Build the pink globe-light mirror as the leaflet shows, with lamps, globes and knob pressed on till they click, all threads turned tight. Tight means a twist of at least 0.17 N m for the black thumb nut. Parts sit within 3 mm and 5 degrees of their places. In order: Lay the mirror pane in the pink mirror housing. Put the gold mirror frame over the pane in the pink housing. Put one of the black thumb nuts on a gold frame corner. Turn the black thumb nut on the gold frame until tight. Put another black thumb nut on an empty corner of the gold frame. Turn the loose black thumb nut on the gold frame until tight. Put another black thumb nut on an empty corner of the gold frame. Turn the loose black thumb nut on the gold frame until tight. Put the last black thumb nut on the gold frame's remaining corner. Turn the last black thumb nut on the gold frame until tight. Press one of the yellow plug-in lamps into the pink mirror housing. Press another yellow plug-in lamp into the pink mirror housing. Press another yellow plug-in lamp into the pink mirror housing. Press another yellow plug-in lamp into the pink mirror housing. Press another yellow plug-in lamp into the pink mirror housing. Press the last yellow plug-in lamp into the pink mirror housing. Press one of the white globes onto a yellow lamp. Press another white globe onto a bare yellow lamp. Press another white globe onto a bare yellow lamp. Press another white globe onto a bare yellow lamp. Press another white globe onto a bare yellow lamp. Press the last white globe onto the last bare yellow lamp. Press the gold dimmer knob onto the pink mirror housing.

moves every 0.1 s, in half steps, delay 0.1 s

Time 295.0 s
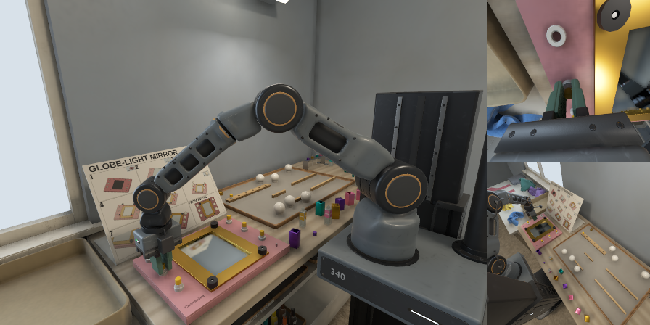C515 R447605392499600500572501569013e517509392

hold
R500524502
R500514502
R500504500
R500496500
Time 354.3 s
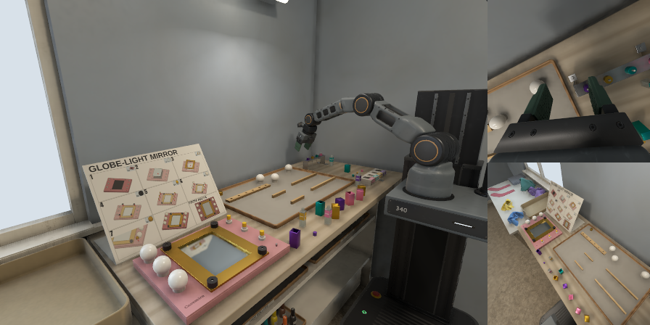C515 R587582628479590538588500548062e635516536

hold
hold
hold
hold
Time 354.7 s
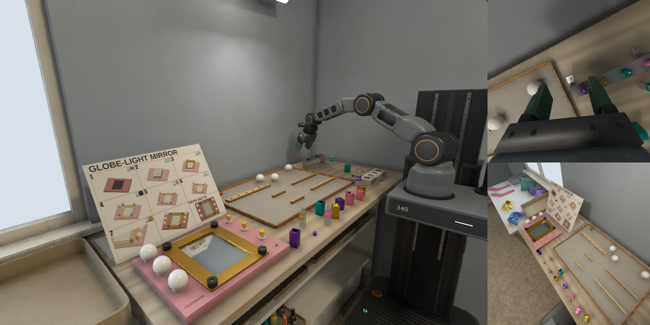C515 R587582629479590538588500548062e637516538

hold
hold
R498500496
R480500482
R461504463
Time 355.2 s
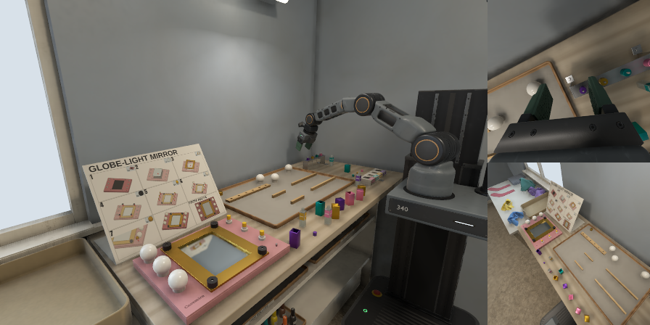C515 R587582629479590538588500548062e637515538

R441514445
R432526436
R434542435
R443554443
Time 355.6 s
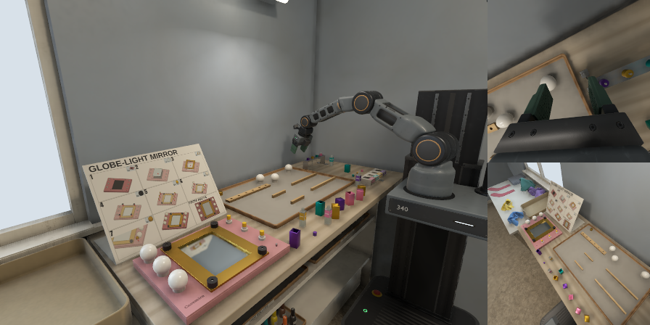C515 R575586617479590538588500548062e630514532

R458552457
R471540472
R485522487
hold
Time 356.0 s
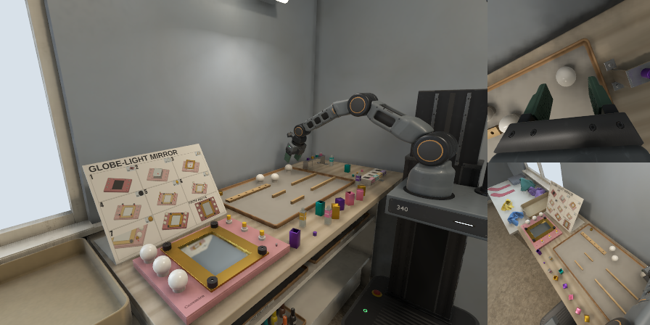C515 R567596610479590538588500548062e626516531

hold
hold
hold
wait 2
R493510513
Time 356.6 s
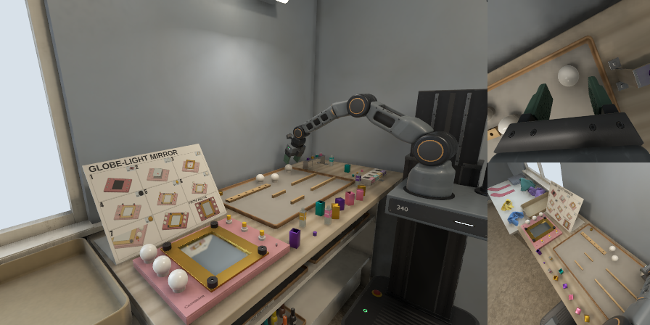C515 R566596609479590538588500548062e626516531

R484524523
R484534523
R491534515
R499530506
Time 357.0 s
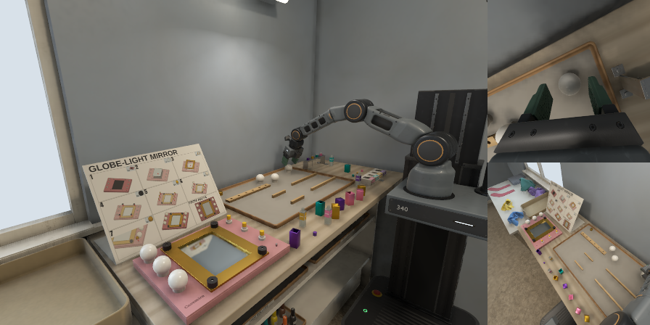C515 R564601613479590538588500548062e624525534

R498528502
R500528500
R500524500
R500516500
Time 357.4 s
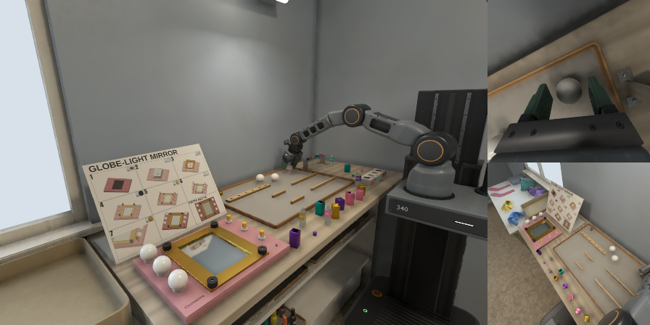C515 R564607614479590538588500548062e623528535

hold
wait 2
R500500500500500500460
R500500500500500500460
R500500500500500500460
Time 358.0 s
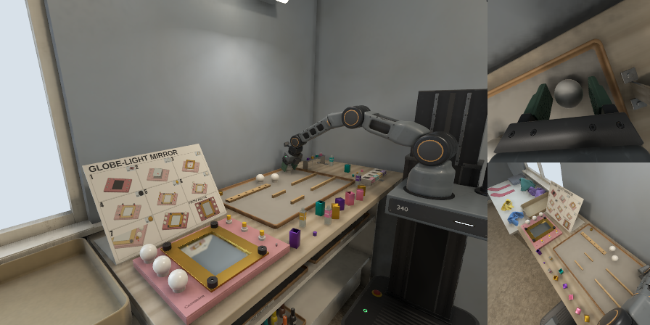C515 R564609614479590538588500548062e623529535

hold
R502500500500500500460
R502500500500500500460
R500500500500500500460
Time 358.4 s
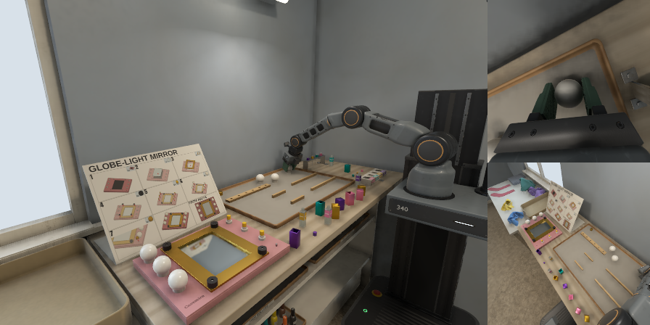C515 R564609614479590538588500548043e623529535

R500500500500500500490
R500488500500500500490
R500470500500500500490
R500444500
R500426498
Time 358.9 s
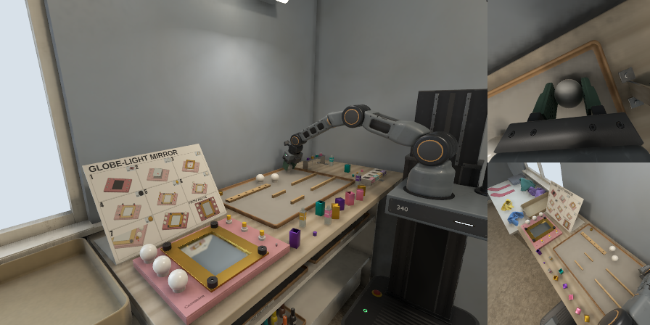C515 R564604614479590538588500548042e624525534

R500416498
R500418500
R500430500
R500448500
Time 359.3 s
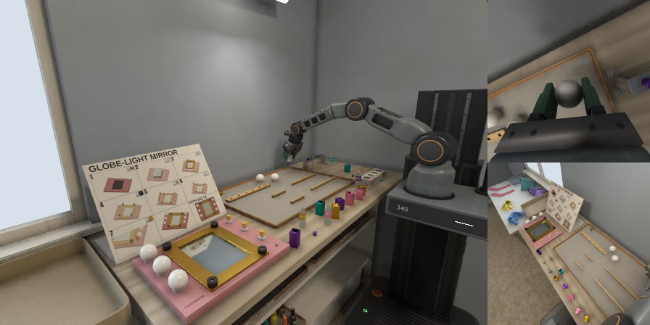C515 R564588614479590538588500548042e626518532

R500468500
R500486500
hold
hold
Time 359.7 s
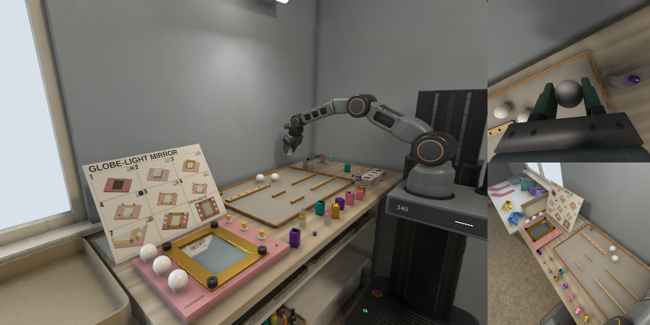C515 R564582614479590538588500548042e626517531

hold
B504500500
B516500499
B533500498
B546500497
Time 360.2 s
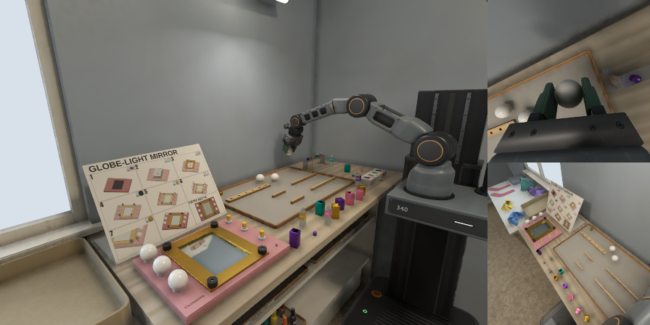C515 R563582613479590538588500548042e625517530

B551500496
B548500496
B539500496
B523500498
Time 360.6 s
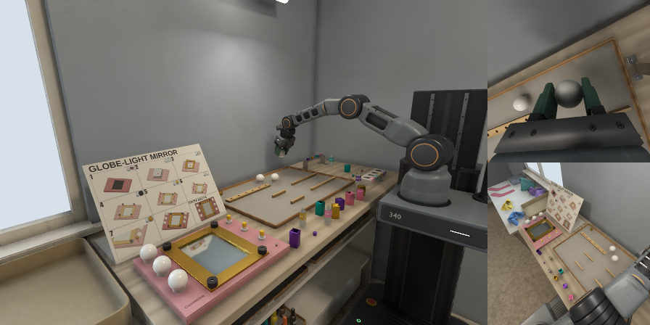C515 R547582598480590538588500547042e608517514

B511500498
B512500496
B525500492
B540499487
